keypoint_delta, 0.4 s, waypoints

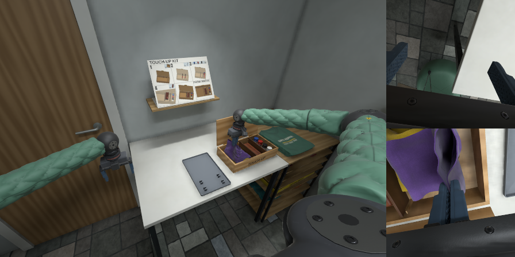R 272 640 810, -4 100 -2, -90 -5 -44, 3. L -368 620 536, 0 100 0, 91 0 42, 110. Base. Head -35 32. Camera 782, 0 54 84, 100 0 0

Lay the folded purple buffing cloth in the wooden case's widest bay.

R558549527471498486480495490 L500500500496500498504500501 B500500500 E501500
